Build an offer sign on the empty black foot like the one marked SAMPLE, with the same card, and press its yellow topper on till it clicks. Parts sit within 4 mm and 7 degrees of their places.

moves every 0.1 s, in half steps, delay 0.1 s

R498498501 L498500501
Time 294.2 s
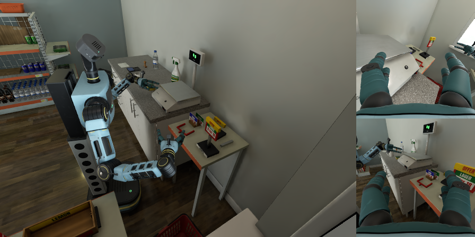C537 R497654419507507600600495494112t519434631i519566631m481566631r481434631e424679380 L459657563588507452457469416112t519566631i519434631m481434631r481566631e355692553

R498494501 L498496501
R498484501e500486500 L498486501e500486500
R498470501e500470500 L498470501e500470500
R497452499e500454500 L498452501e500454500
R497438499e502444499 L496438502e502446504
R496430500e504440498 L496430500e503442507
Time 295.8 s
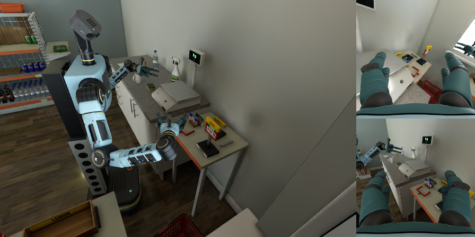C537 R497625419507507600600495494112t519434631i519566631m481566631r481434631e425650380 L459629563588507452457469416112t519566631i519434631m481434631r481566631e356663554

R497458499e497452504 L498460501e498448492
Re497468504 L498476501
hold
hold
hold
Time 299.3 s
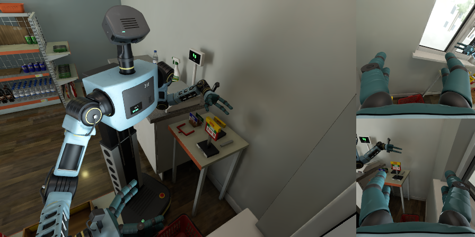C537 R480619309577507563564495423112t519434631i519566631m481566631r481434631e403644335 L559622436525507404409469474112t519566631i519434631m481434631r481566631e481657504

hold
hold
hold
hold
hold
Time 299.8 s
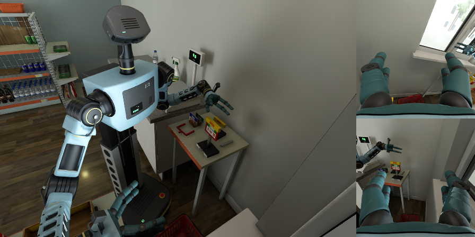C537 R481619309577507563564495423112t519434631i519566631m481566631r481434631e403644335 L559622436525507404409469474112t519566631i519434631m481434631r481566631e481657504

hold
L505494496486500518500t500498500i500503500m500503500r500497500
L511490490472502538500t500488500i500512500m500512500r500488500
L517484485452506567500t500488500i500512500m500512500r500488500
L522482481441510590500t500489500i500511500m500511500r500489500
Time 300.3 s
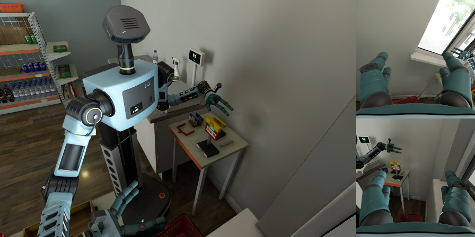C537 R481619309577507563564495423112t519434631i519566631m481566631r481434631e403644335 L561621434524500403415452479097t519556631i519443631m481443631r481557631e482657502

L526482481437518610500t500489500i500511500m500511500r500489500
L529484482437524619500t500489500i500511500m500511500r500489500
L532486487441530623500t500489500i500511500m500511500r500489500
L535490490445534626500t500489500i500511500m500511500r500489500
L539494493449538626500t500489500i500511500m500511500r500489500
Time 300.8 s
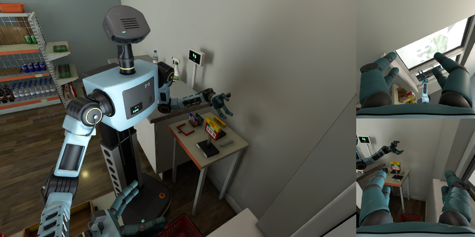C537 R481619309577507563564495423112t519434631i519566631m481566631r481434631e403644335 L567618430519476405476405519067t519541631i519458631m481458631r481542631e487659498

L543496497453538629500t500490500i500511500m500511500r500489500
L548500499455540628500t500495500i500505500m500505500r500495500
L554502501457538629500t500497500i500505500m500505500r500495500e534494506
L560506505456538630500t500495499i500506499m500506499r500494499e535492508
L565510507457536632500t500487497i500519496m500519496r500481496
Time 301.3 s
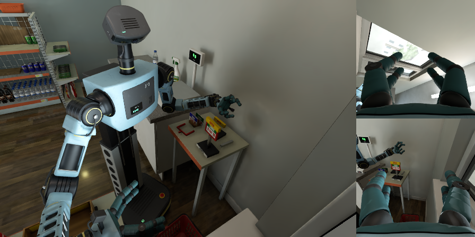C537 R481619309577507563564495423112t519434631i519566631m481566631r481434631e403644335 L575617430520464409554427541048t519531631i519467632m481467632r481533632e493658499

L571514510456534630500t500500499i500501500m500501500r500499500
L577518512456532630500t500504500
L581522517454530631500t500507501
L585526519452526632500t500503501
L588532522449522631500
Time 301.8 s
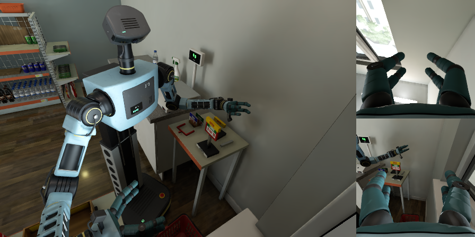C537 R481619309577507563564495423112t519434631i519566631m481566631r481434631e403644335 L592621432536461415593520530044t519530631i519470631m481470631r481530631e501654504

L590538526446516632500
L592544531443512631500
L592550534440506630500
L590556539437500628500
L589562542436494626500
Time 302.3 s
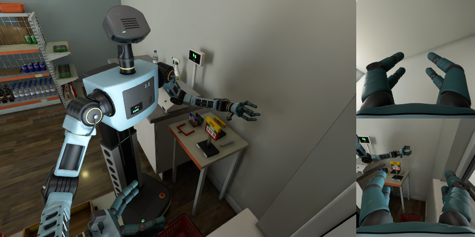C537 R481619309577507563564495423112t519434631i519566631m481566631r481434631e403644335 L609629437557471424549587503045t519531631i519469631m481469631r481531631e507649510

L582570545433486625500
L576576548433480623500
L566584550430472622500
L557588550428466619500
L545594552429458616500
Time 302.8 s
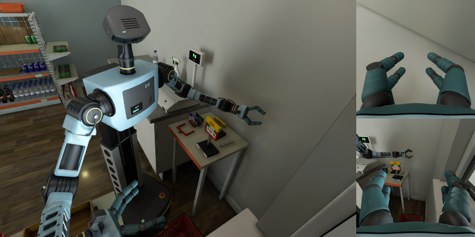C537 R481619309577507563564495423112t519434631i519566631m481566631r481434631e403644335 L626643446579497439472587460045t519531631i519469631m481469631r481531631e515640517

L533598551430452613500e534462510
L519602549431444611500e527476500
L505604547432438608500
L485606543436430606500
L469608537441424604500e504532463
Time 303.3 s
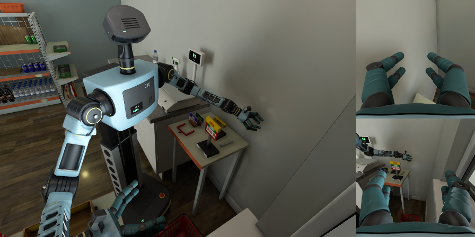C537 R481619309577507563564495423112t519434631i519566631m481566631r481434631e403644335 L631667457583541463454515413045t519531631i519469631m481469631r481531631e521635518

L448604531447418603500e502540453
L433602527454412599500e503542445
L418594524463408595500e504540443
L410586521476410589500e507534441
L416570518492424572500
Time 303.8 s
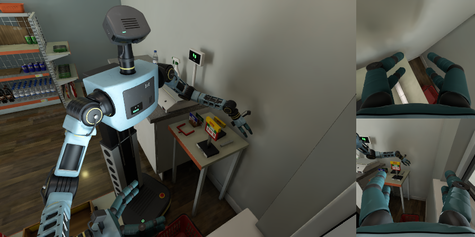C537 R481619309577507563564495423112t519434631i519566631m481566631r481434631e403644335 L620686462560578484509473404045t519531631i519469631m481469631r481531631e521641511

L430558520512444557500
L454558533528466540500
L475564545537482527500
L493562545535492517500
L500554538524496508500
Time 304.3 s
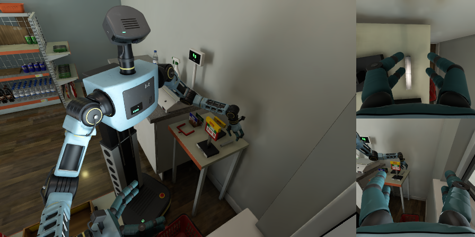C537 R481619309577507563564495423112t519434631i519566631m481566631r481434631e403644335 L609701470532594511546494412045t519531631i519469631m481469631r481531631e524644501

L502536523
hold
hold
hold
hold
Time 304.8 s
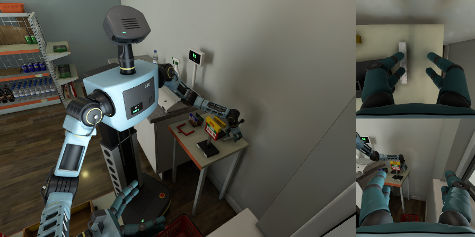C537 R481619309577507563564495423112t519434631i519566631m481566631r481434631e403644335 L609705472530594516547500412045t519531631i519469631m481469631r481531631e525644499

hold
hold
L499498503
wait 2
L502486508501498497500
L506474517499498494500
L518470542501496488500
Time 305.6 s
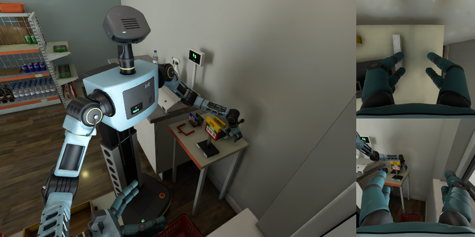C537 R481619309577507563564495423112t519434631i519566631m481566631r481434631e403644335 L610704473531594516547500412045t519531631i519469631m481469631r481531631e525644500

L529476566501496484500e495484536
L534490586508496480500e497484535
L533502588515496480500e498486528
L525518570516496483500
L517526545512498488500
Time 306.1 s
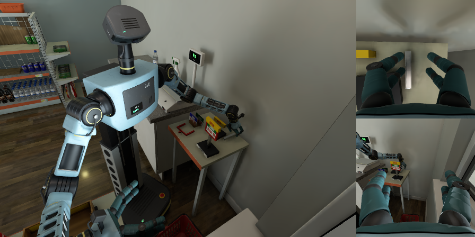C537 R481619309577507563564495423112t519434631i519566631m481566631r481434631e403644335 L615701485539590520549498413045t519531631i519469631m481469631r481531631e524642505

L509524523
hold
L500506504502500499500
hold
hold
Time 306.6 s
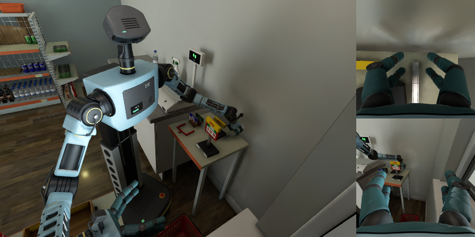C537 R481619309577507563564495423112t519434631i519566631m481566631r481434631e403644335 L617705491543587525550500413045t519531631i519469631m481469631r481531631e524642505

hold
L501510502t500488500i500512500m500512500r500488500
L504522503
L506532504t500488500i500513500m500513500r500487500
L506536504t500495499i500508498m500508498r500492498
L504530505t500482492i500528487m500528487r500472487
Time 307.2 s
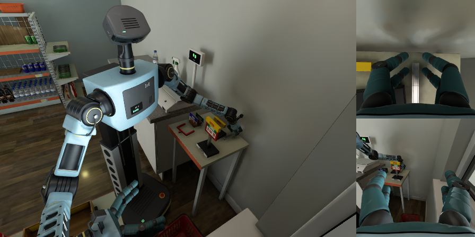C537 R481619309577507563564495423112t519434631i519566631m481566631r481434631e403644335 L618708491543587525550500413023t519519631i519480631m481480631r481520631e525643503

L504522503t500495498i500508497m500508497r500492497
L501514502t500483492i500526486m500528485r500472485
L499512503t500483491i500525483m500536477r500465477
Lt500473481i500535467m500546459r500454459
Lt500477485i500530473m500543465r500457465
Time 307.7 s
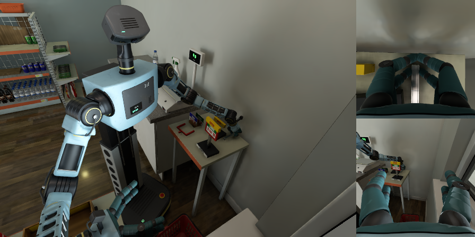C537 R481619309577507563564495423112t519434631i519566631m481566631r481434631e403644335 L619711491543587525550500413000t519507627i519498625m481487629r481513629e526643501

Lt500483489i500523481m500538473r500462474
L499506503t500489493i500516488m500532481r500469481
L496490502t500495497i500508494m500524488r500476488
L493472499t500501500i500500499m500516494r500485494
L490448498t500507502i500490503m500506498r500494498
L487426495t500510504i500486505m500502500r500499500
L484418494t500508503e495484536
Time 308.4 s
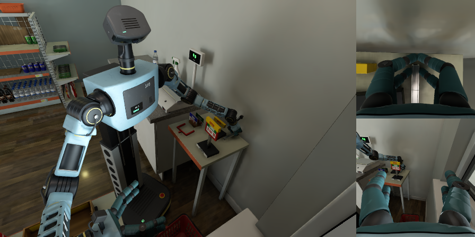C537 R482619309577507563564495423112t519434631i519566631m481566631r481434631e403644335 L618707491543587525550500413002t519512628i519493626m481485630r481514630e524642504

L484422494t500489495i500515492m500525488r500476488e498484532
L488434494500498500500t500471482i500538470m500543467r500457467e501484526
L491446495t500465474i500544455m500549451r500451451
L492454497t500476482i500532468m500547455r500453455
L492460497t500482487i500525478m500543464r500457464
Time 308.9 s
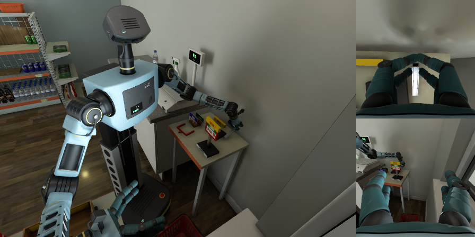C537 R481619309577507563564495423112t519434631i519566631m481566631r481434631e403644335 L616694490544586525550500414000t519507625i519498623m481487630r481513630e524640509

L490462498t500487492i500518486m500538473r500463473
L492462497t500492496i500512492m500531481r500469481
L495472498t500498499i500504497m500524487r500476487
Lt500504502i500495502m500515493r500485493
Lt500510504i500487506m500506498r500495498
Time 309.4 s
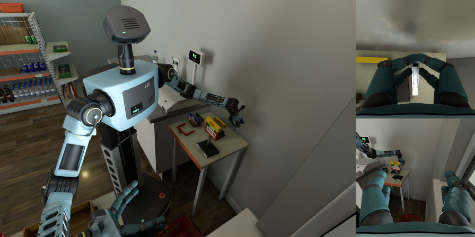C537 R481619309577507563564495423112t519434631i519566631m481566631r481434631e403644335 L615687489543586526551500414000t519508626i519498623m481487630r481513630e524639511

Lt500511505i500484507m500502500r500499500
Lt500501501i500498501m500512495r500488495
Lt500480489i500526482m500535477r500465478
Lt500465475i500543459m500548455r500452455
Lt500494498i500519489m500528486r500472487
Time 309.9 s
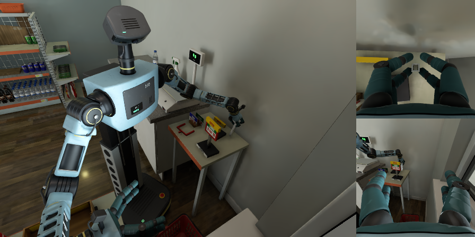C537 R481619309577507563564495423112t519434631i519566631m481566631r481434631e403644335 L615687489543586526551500414000t519508625i519498622m481487630r481513630e524639511

Lt500514507i500483508m500520492r500481493
Lt500513506i500483508
Li500482508m500521491
Li500489505
Lr500479491
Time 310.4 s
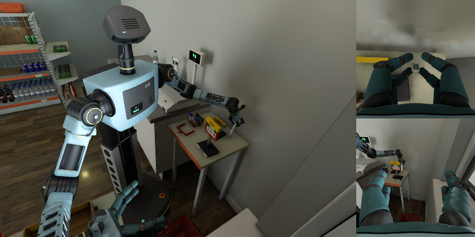C537 R481619309577507563564495423112t519434631i519566631m481566631r481434631e403644335 L615687489543587526551500414018t519520631i519485628m481487631r481514631e524639511

Lm500520491
Lt500501500
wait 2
L487480500499512498500
L478464500498524496500
L470452501497536495500
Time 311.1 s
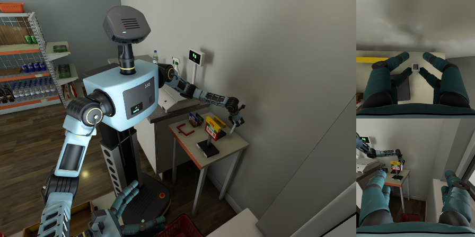C537 R481619309577507563564495423112t519434631i519566631m481566631r481434631e403644335 L614685489545586523547500412025t519522631i519480631m481486631r481514631e522638514

L466450503497544493500
L468454507497548493500e457464567
L469462508497550493500e455462564
L472470511497550493500
L473478513497548493500
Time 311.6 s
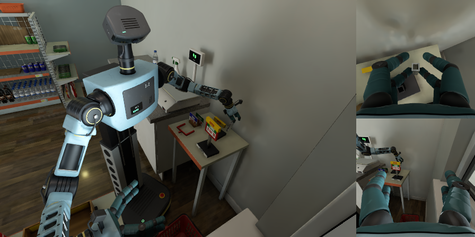C537 R481619309577507563564495423112t519434631i519566631m481566631r481434631e403644335 L609677489553584508520496402025t519522631i519480631m481486631r481514631e515633524

L472482516497548493500
L471486518496548491500
L469490519496548491500
L467492520496548491500
L467492520496548491500e448486525
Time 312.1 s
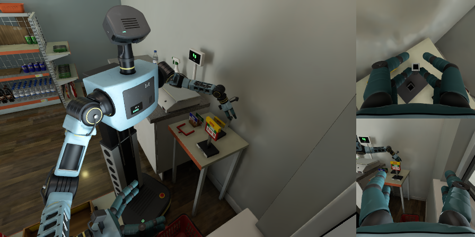C537 R481619309577507563564495423112t519434631i519566631m481566631r481434631e403644335 L603674492557581487487493401025t519522631i519480631m481486631r481514631e504630532

L465494519496548491500e450486521
L463492520497548488500e451488519
L459492520497548488500e451492514
L455490517497548488500e454494511
L454490515497548488500
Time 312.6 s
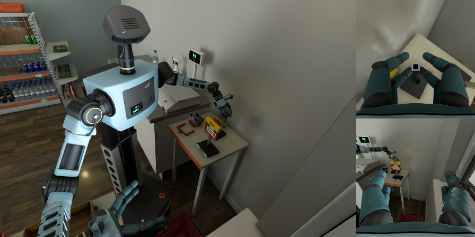C537 R481619309577507563564495423112t519434631i519566631m481566631r481434631e403644335 L595673495554576465452493412026t519522631i519480631m481486631r481514631e492627537

L452490512497548488500
L452492510497548488500
L451496508497550488500
L454500506497548488500
L466514503496538491500
